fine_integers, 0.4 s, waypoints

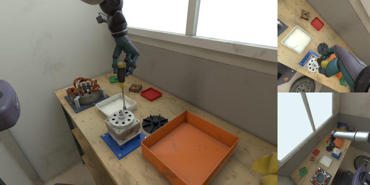R 511 -158 1120, -46 -8 -88, 89 0 -46, 33, tips 16 25 124, 24 71 125, 6 73 125, -10 42 56, -22 42 51. Base. Camera 221 -652 1360, 52 69 -51, 78 -62 -5
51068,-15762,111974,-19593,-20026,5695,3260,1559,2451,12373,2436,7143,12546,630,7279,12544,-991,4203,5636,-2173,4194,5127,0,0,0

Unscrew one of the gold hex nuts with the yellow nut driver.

50774,-15515,111925,-5598,-29705,7578,1753,1605,3852,12057,2307,6110,12259,630,6100,12169,-1038,4154,5688,-2113,4109,5187,-8,4,-2
